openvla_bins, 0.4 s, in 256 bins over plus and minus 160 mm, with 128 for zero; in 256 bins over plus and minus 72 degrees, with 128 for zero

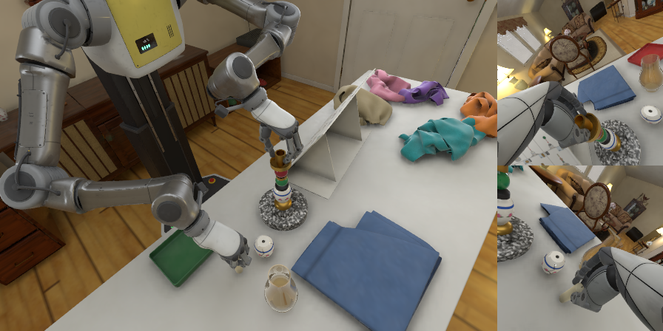R -35 237 663, 12 70 70, 90 22 -38, 14, tips 16 33 134, 26 62 135, 6 64 135, -11 47 61. L 83 -28 671, 13 70 71, -88 -24 40, 25, tips 15 -30 134, 26 -71 135, 7 -71 135, -11 -43 71. Camera 1492, -12 -70 -70

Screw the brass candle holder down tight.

128 128 128 128 128 128 0 128 128 128 128 128 128 128 128 128 128 128 128 128 128 128 138 187 187 16 129 119 125 127 133 126 127 132 126 128 128 125
